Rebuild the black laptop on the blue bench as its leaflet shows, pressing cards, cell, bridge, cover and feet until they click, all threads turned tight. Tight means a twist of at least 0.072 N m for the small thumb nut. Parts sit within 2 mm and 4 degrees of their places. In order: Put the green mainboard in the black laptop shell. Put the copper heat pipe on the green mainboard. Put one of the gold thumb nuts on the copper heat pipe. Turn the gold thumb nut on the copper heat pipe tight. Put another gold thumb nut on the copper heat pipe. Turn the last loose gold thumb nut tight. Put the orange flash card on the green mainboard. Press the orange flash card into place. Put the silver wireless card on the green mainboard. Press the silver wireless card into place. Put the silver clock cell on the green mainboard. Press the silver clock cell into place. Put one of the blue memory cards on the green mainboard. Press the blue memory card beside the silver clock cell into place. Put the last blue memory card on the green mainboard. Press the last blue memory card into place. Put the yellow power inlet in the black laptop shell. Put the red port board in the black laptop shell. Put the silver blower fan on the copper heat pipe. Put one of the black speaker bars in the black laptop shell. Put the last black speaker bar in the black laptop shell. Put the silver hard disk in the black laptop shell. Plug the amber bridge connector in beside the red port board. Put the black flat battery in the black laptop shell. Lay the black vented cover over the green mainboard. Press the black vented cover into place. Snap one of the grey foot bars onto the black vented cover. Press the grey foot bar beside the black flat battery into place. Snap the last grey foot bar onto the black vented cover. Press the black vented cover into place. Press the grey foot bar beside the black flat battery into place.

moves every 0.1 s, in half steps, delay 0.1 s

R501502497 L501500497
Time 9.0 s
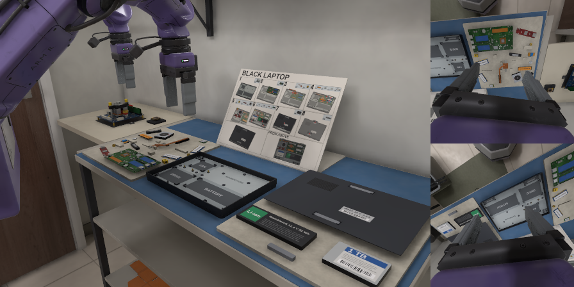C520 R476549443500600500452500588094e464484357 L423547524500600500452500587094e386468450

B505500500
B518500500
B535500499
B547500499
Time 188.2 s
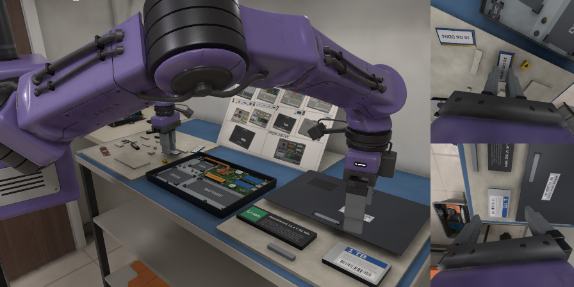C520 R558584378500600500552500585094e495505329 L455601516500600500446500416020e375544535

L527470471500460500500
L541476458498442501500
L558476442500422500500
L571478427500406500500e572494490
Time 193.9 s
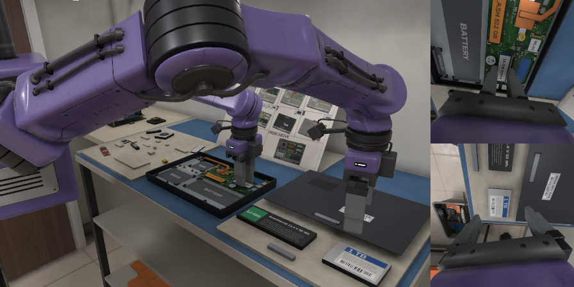C520 R558584378500600500552500585094e495504330 L514604455500600500572500569024e441535490

hold
hold
hold
hold
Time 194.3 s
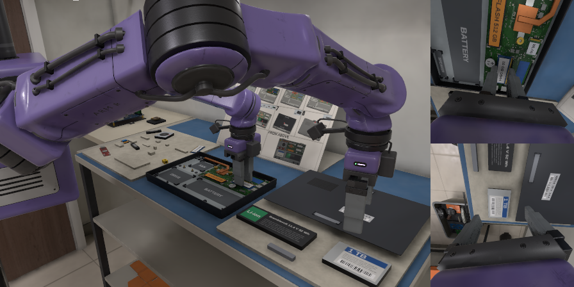C520 R558584378500600500552500585094e495504330 L513605456500600500572500569024e441535490

L504502498500500500476
hold
hold
hold
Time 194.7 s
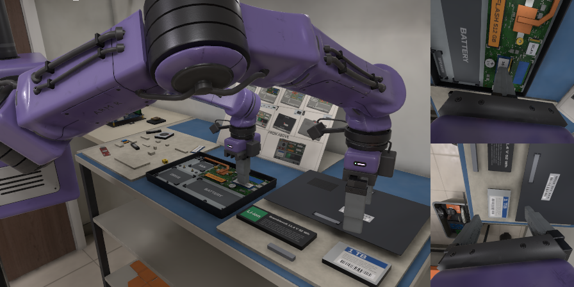C520 R558584378500600500552500585094e495504329 L513604456500600500572500569000e441534490

L503504497
L503510497
L504516498
L504522498
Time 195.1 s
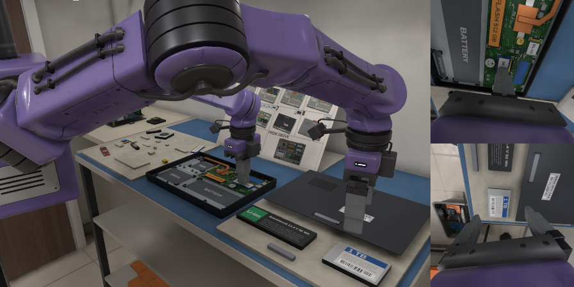C520 R558584378500600500552500585094e495505329 L513605456500600500572500569000e441535490

L504526500
L504530500
L504534498
L504536498
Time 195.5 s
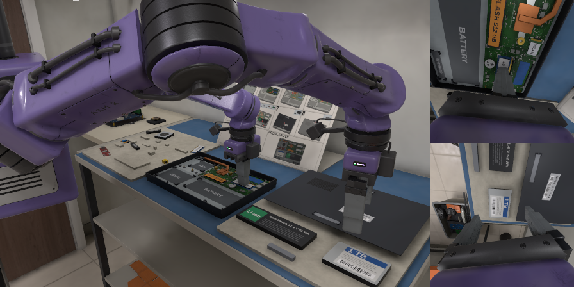C520 R558584378500600500552500585094e495504329 L513606456501600501572499569000e441535490

L504534500
L504528500
L503522501
L503514501
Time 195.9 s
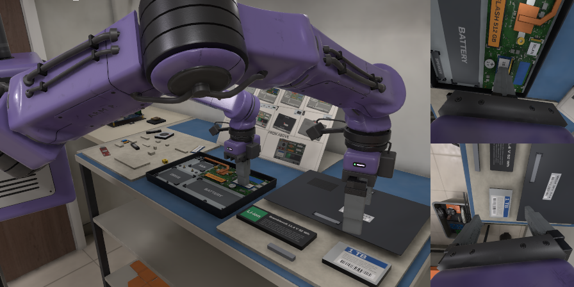C520 R558584377500600500552500586094e496504331 L513606456501600501572498569000e441535491

L503508501
hold
hold
hold
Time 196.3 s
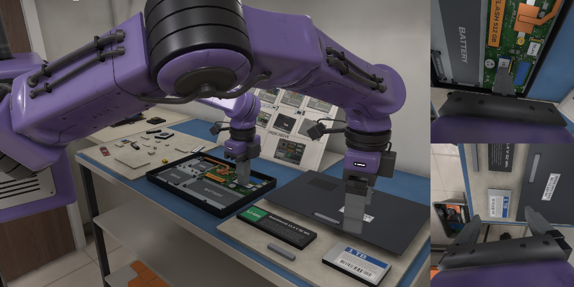C520 R558584378500600500552500585094e496504332 L513606456500600500572500569000e441535491

L504508498
Le497502508
hold
hold
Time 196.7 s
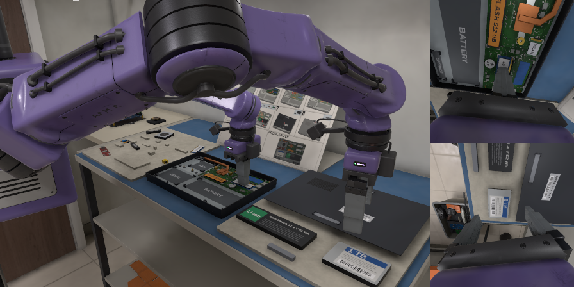C520 R558584378500600500552500585094e496504331 L513606456500600500572500569000e441535491

hold
hold
L504496498500500500530
L504482498
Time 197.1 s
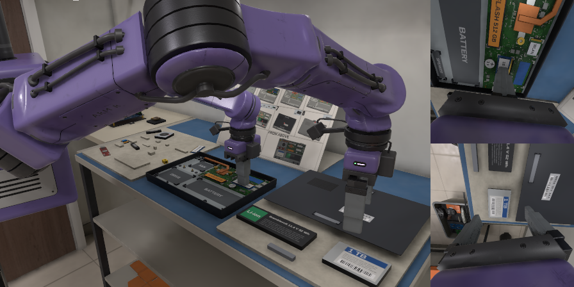C520 R558584378500600500552500585094e496504331 L513606456500600500572500569003e441536491

L502466504
L500454509500498500500
L493456518500488500500
L489464531501474502500e479472542
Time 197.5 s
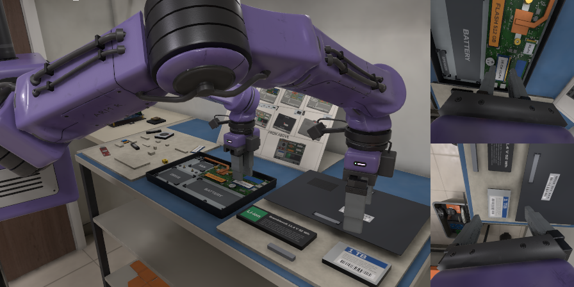C520 R558584378500600500552500586094e496504330 L513599458500600500571500571030e440531493

L479472553501456502500e467472560
L469476575501440502500e453470577
L457476602500424500500e439462594
L448478616500412500500e424460601
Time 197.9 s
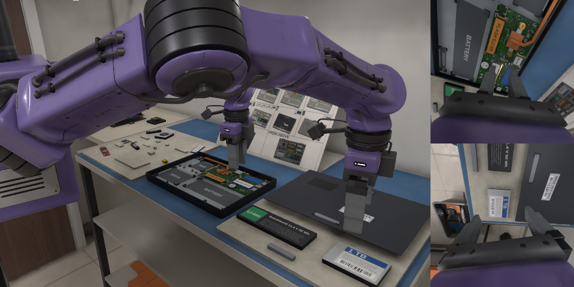C520 R558584378500600500552500586094e495505329 L508595468500600500548500588030e435526502

L446484622500408500500e416464598
L449488614498412501500
L457494595499426503500
L466496576499442503500
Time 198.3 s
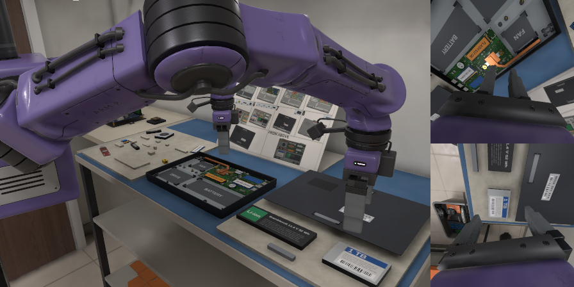C520 R558584378500600500552500585094e495505329 L500592487501600500502500600030e424521514

L476500559501456502500
L480502550501464502500
L478502553500460500500e455502537
L472504567500450500500
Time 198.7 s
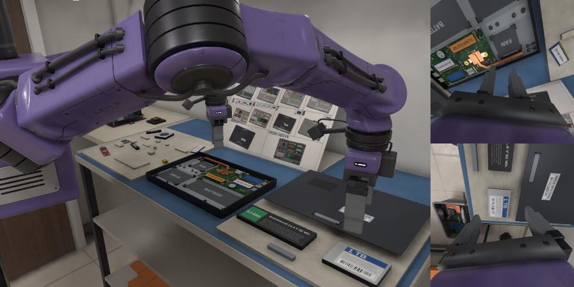C520 R558584378500600500552500585094e495505329 L495592496500600500478500598030e419518518

L461506589500434500500
L451508609501420502500
L446514622501412502500e420498546
L447520624500410500500e423506543
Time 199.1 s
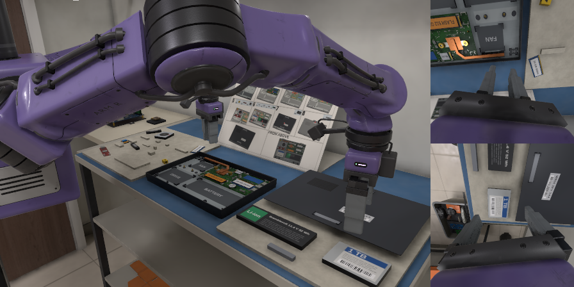C520 R558584378500600500552500585094e495505329 L488592512500600500442500581030e410517524

L452524610500418500500e431512537
L459524592500430500500e445512529
L471524567501448502500
L481526546501464502500
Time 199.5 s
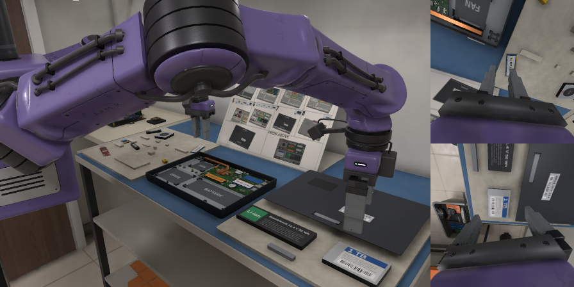C520 R558584378500600500552500585094e495505329 L481596528500600499414501551030e402518529

L489530525
L495532513500490500500
L498526505
hold
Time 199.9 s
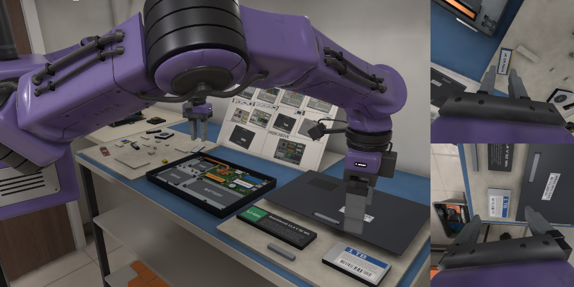C520 R559584378500600500552500585094e495505329 L480600532500600499410500543030e401519529

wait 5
L501500497
hold
hold
L497508493
L494518487
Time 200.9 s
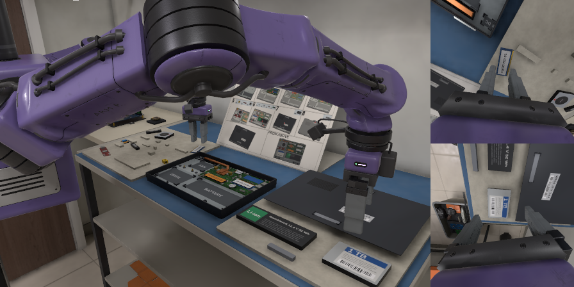C520 R558584378500600500552500585094e495505329 L480601532500600499410500543030e401520529

L493526484
L494530485
L495530489502500499500
L497526493
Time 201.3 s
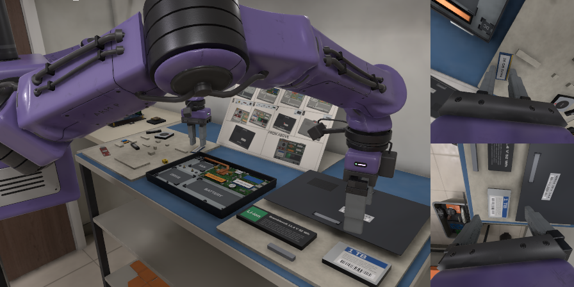C520 R558584378500600500552500585094e495505329 L478605530500600499410500543030e401521529

L500518496
L501510497
hold
hold
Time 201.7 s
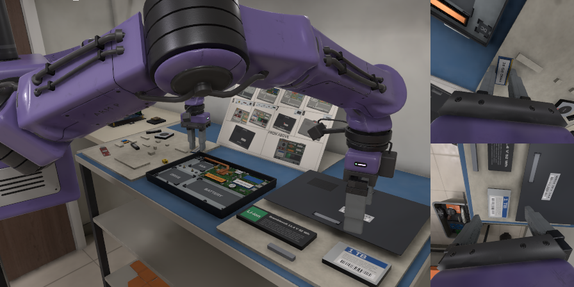C520 R558584378500600500552500585094e495505329 L478607529500600500410500543030e401521529

hold
L502502499501500502486
hold
hold
L501502497500500500493
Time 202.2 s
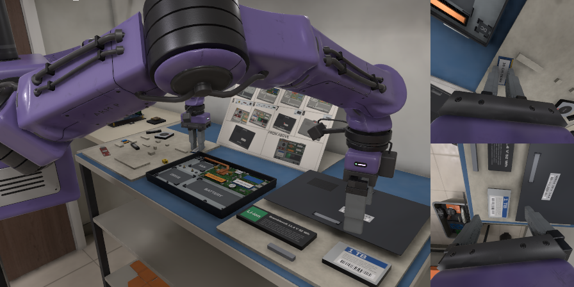C520 R558584378500600500552500585094e495505329 L478607530500600500410500543020e402521529

L501496497e484512509
L501484497
L503468497
L506454493
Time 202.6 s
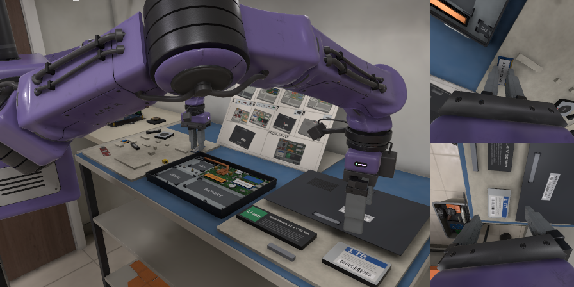C520 R559584378500600500552500585094e495505329 L478606530500600500410500543020e401521530

L509450485500506500500
L515458478500518500500
L523468464500532500500
L537476445500548500500
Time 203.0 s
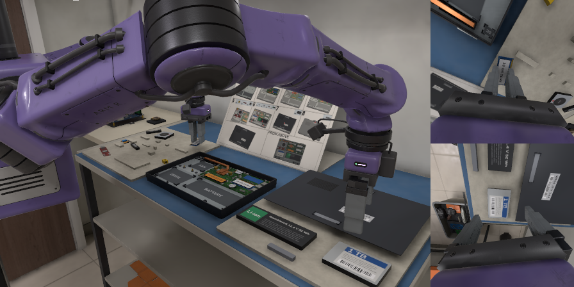C520 R558584378500600500552500585094e495505329 L479599527500600500412500547020e401518529

L551478421500566500500e535504485
L563478400501582502500e550508476
L574480385500596500500e563514468
L581482375500602500500e570520461
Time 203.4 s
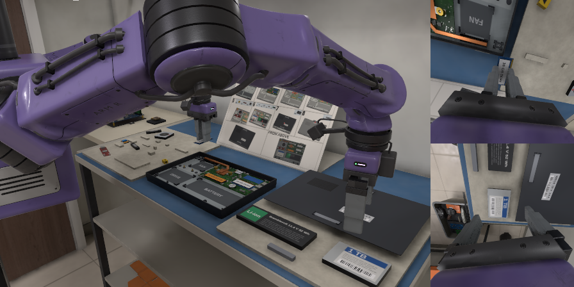C520 R558584378500600500552500585094e495505329 L487595515500600500435500576020e410518524

L579490376500600500500e570524456
L572494385500592500500
L561500406500578500500
L548502425499562498500
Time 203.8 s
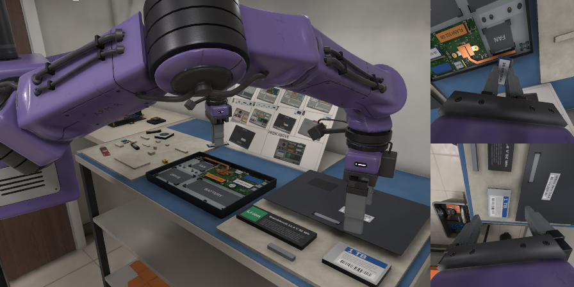C520 R559584378500600500552500585094e495505329 L499593497500600500483500599020e423521515

L538502442499548498500
L531504451499540498500
L533504451500540500500e517522484
L540508441500548500500
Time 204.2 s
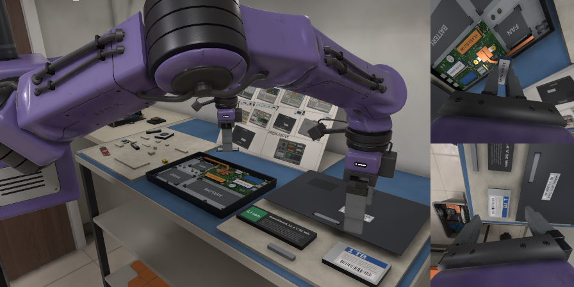C520 R558584378500600500552500585094e495505329 L505593487500600500511500599020e429523510

L549512426500560500500
L559518411500574500500
L561520406500576500500
L556524412502572499500e540534432
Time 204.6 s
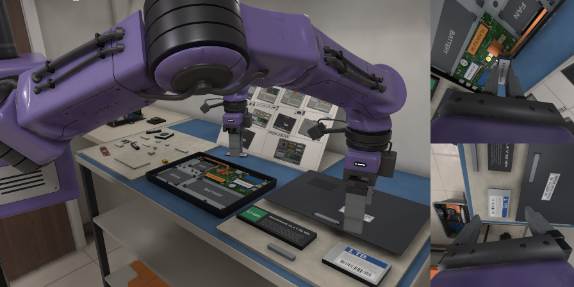C520 R558584378500600500552500585094e495505329 L512594476500600500543500590020e437528498

L546522430501558497500e527534451
L533524451501542497500
L522528471499526498500
L514532483
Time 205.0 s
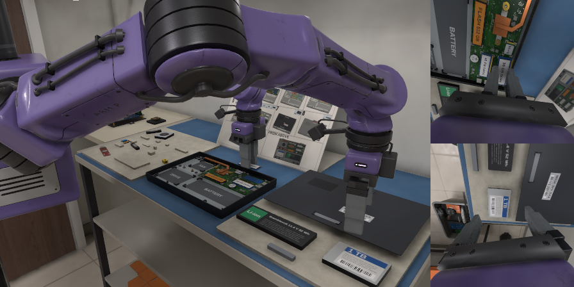C520 R559584378500600500552500585094e495505329 L519597465500600500569500572020e442533488

L509532492
hold
hold
hold
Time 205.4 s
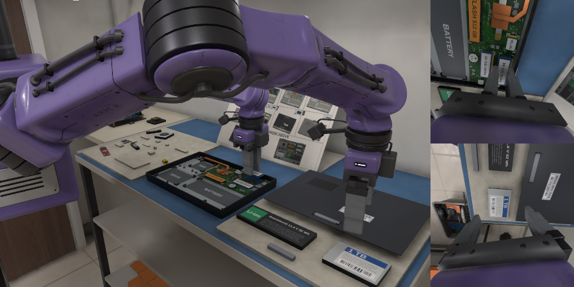C520 R558584378500600500552500586094e495505329 L520601463501600500572500569020e442535487

hold
hold
L506510499501500502500
L509518500
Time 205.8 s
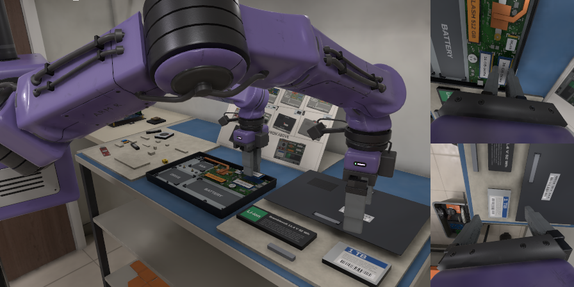C520 R558584378500600500552500585094e495505329 L520602463501600500572500570020e442535487

L509522500
L508522499
L505520498
L504518498
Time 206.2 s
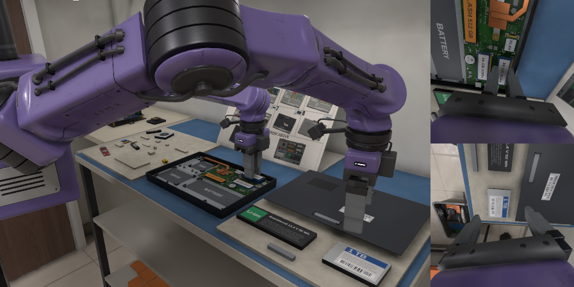C520 R559584378500600500552500585094e495505329 L521604464500600500572500570020e443537485

L504514500
hold
hold
hold
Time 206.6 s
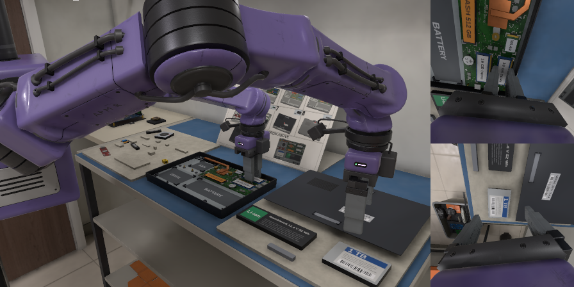C520 R558584378500600500552500585094e495505329 L520606463500600500572500570020e443537485

L504506500501500502510
L504506500501500502504
hold
L504504500500500500500
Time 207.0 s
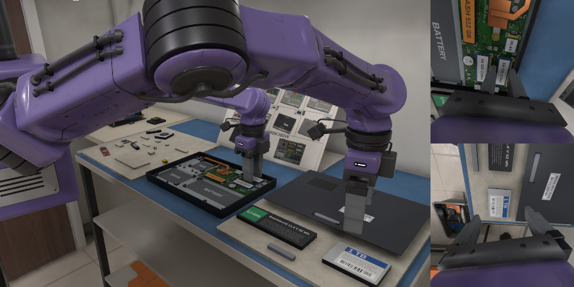C520 R558584378500600500552500586094e495505329 L520606463500600500572500570024e443537485

hold
L506498499
L505494498
L507492497
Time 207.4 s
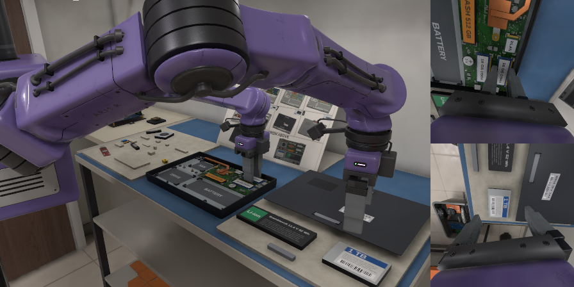C520 R558584378500600500552500585094e495505329 L520606464500600500572500570024e443537485

hold
L505500498
hold
hold
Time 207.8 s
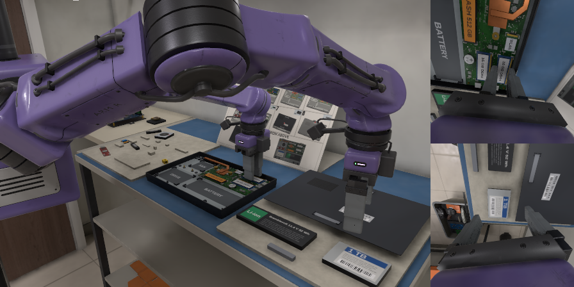C520 R558584378500600500552500586094e495505329 L521605463500600500572500570024e443536484

hold
hold
L506504499
hold
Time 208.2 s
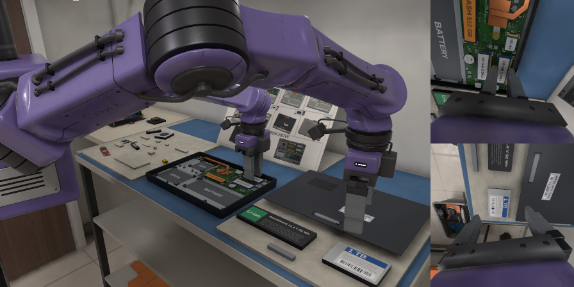C520 R558584378500600500552500585094e495505329 L521605463500600500572500570024e443536484

hold
hold
hold
L504504498500500500476
hold
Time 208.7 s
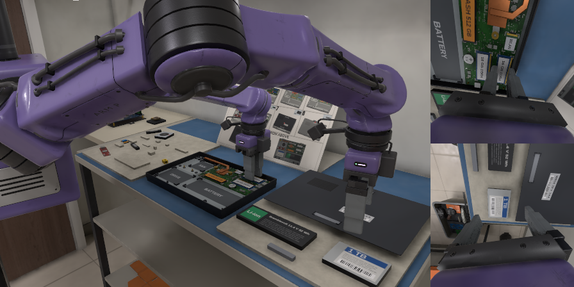C520 R558584378500600500552500585094e495505329 L521605463500600500572500570024e443537484

hold
hold
L504506500
L504512500
L504518500
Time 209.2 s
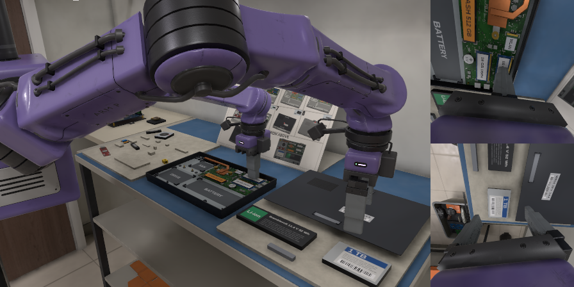C520 R558584378500600500552500585094e495505329 L521605463500600500572500570000e443537484

L505524498
L504528498
L504534498
L504538498
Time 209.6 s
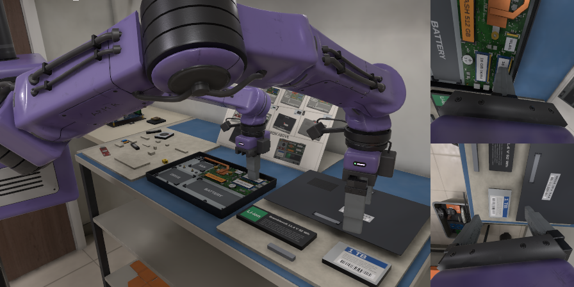C520 R558584378500600500552500585094e495505329 L521606463501600500572499570000e443537484

hold
L504534498
L504528498
L504520498
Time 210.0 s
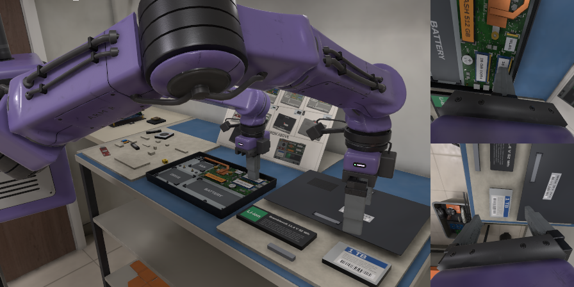C520 R558584377500600500552500586094e496505331 L521606463501600502572498570000e443538485

L504512500
L504510500
hold
hold
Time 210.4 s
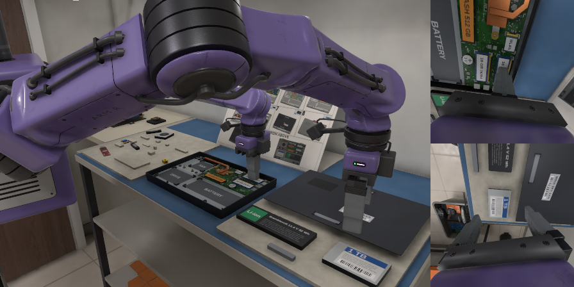C520 R558584378500600500552500585094e496504332 L521606463500600500572500570000e443537485

hold
hold
hold
L505498498e494498516
L504484498e494490520
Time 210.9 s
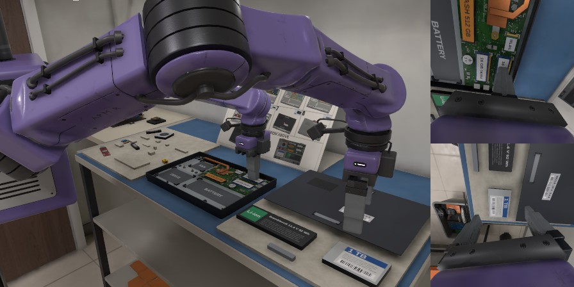C520 R558584378500600500552500585094e496504331 L521606463500600500572500570000e443537485

L497464503
L485446511500502500500
L458448525500504500500
L430456539501506502500
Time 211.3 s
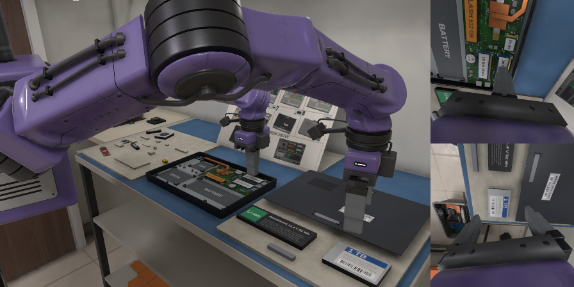C520 R558584378500600500552500585094e496505331 L519600464500600500572500569000e441533491

L400466557501510502500e418458636
L377470569501512502500e401462642
L363478575499512503500e382468639
L360484574499512503500e372478626
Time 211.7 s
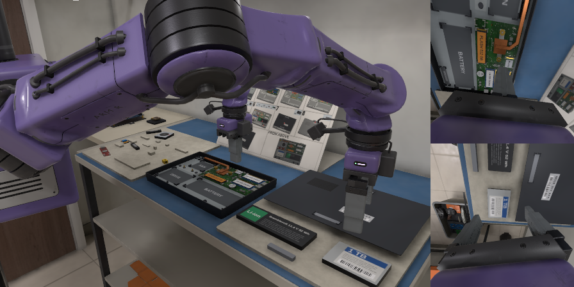C520 R558584378500600500552501585094e496505330 L504594474501600500576499566000e428527511

L371492565499510503500
L390496553501510502500
L416498537
L434502529502506504500
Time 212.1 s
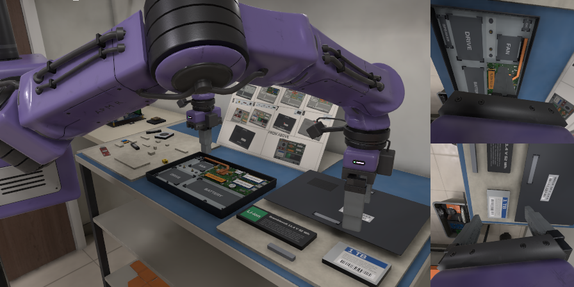C520 R558584379500600499552501586094e495505329 L484592485501600500579499561000e412525525

L434506533501506502500e418508542
L423510544499508503500e404512544
L403516558499508503500e377520549
L390522563501510502500e362526545
